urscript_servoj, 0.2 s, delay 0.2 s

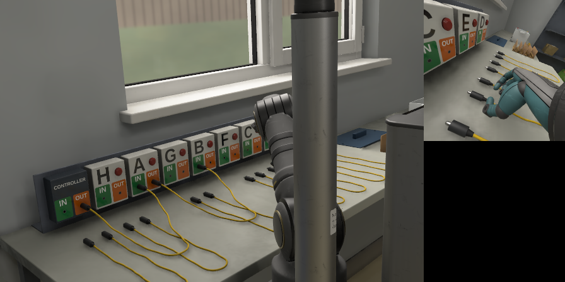R joints 36 50 -17 64 -6 26 67, 502 -490 29, 45 -5 -89, -11 -99 0, 11, tips 15 23 91, 14 56 91, 6 37 62. Torso joints 448. Base. Camera -376 628 487, 70 -67 -25, -70 -71 -6
servoj([0.6344, 0.8663, -0.3035, 1.1159, -0.0973, 0.4478, 1.1675])
rq_move(220)
set_thumb([0.015, 0.023, 0.091])
set_index([0.014, 0.056, 0.091])
set_middle([0.006, 0.037, 0.062])
set_torso([0.448])
set_base([0.000, 0.000, 0.0000])

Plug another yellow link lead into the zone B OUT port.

servoj([0.6282, 0.9122, -0.3055, 1.0983, -0.0956, 0.4206, 1.1794])
set_thumb([0.015, 0.023, 0.090])
set_index([0.015, 0.056, 0.091])
set_base([0.000, 0.000, 0.0005])
